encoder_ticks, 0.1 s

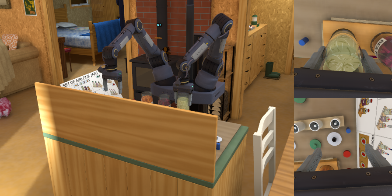R joints -12 42 -13 69 -12 70 6, 577 -213 205, 0 0 -100, 0 -100 0, 94. L joints -1 28 16 120 -39 46 46, 375 142 121, 0 0 -100, 0 -100 0, 75. Torso joints 589. Base. Camera 1903 857 783, -79 -50 -35, -52 85 -3
1915,2523,1902,2836,1911,2849,2117,94,2037,2361,2228,3417,1605,2567,2572,75,589,0,0,2048

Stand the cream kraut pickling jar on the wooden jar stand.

1915,2523,1901,2837,1911,2848,2117,94,2036,2369,2223,3419,1599,2559,2577,65,589,0,0,2048
